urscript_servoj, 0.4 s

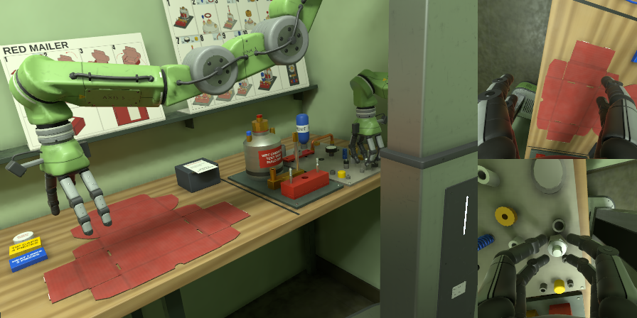R joints -28 -44 30 108 141 116 -12, 244 -109 32, -1 -1 -100, -100 -1 1, 28, tips 18 -22 146, 18 22 147, -18 22 146, -18 -21 147. L joints 91 32 33 35 136 126 -112, 72 763 179, 0 0 -100, 92 40 0, 126, tips 18 74 147, 18 -74 147, -18 -74 147, -18 74 147. Torso joints 812. Base. Camera -633 701 458, 88 -35 -31, -41 -91 -12
servoj([-0.4868, -0.7610, 0.5283, 1.8770, 2.4647, 2.0275, -0.2039]) # right
rq_move(199) # right
set_thumb([0.018, -0.022, 0.146]) # right
set_index([0.018, 0.022, 0.147]) # right
set_middle([-0.018, 0.022, 0.146]) # right
set_ring([-0.018, -0.021, 0.147]) # right
servoj([1.5849, 0.5664, 0.5721, 0.6195, 2.3706, 2.1914, -1.9485]) # left
rq_move(0) # left
set_thumb([0.018, 0.074, 0.147]) # left
set_index([0.018, -0.074, 0.147]) # left
set_middle([-0.018, -0.074, 0.147]) # left
set_ring([-0.018, 0.074, 0.147]) # left
set_torso([0.812])
set_base([0.000, 0.000, 0.0000])

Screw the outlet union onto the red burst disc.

servoj([-0.4857, -0.7470, 0.5003, 1.8604, 2.4930, 1.9762, -0.1770]) # right
set_thumb([0.018, -0.022, 0.147]) # right
set_ring([-0.018, -0.021, 0.146]) # right
